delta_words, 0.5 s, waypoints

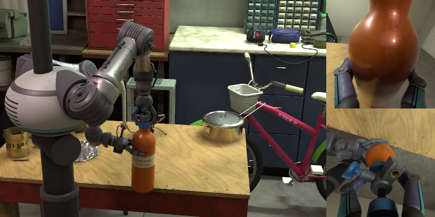R -57 628 1498, 0 100 0, 97 0 24, 33, tips 0 -23 96, 8 20 96, -8 22 97. L -60 727 1498, 97 21 -13, -13 0 -99, 74, tips 0 43 96, 8 -42 97, -8 -42 97. Camera 892, 0 36 93, 100 -1 0

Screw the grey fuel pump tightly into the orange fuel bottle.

R up 1 near 1 cw 30 close 15t500530485i500478491m500475491 L up 1 away 1 tipaway 0 close 15t500464497i500526500m500527500
